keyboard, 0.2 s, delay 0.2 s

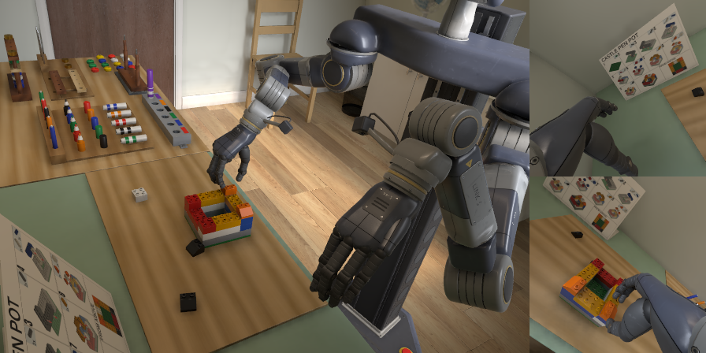R -15 606 881, 1 100 -3, -83 0 -56, 37, tips 15 21 124, 23 73 125, 7 73 124, -10 42 57, -22 41 52. L 170 430 431, 0 100 0, 74 0 67, 96, tips 15 12 123, 21 -106 124, 4 -106 125, -13 -107 122, -28 -104 102. Base. Camera 718, 7 55 83, 99 -12 0

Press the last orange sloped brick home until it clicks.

R> a2 r3 w5 i1 q17 index 0 1 0 middle 0 1 1 little 0 0 2
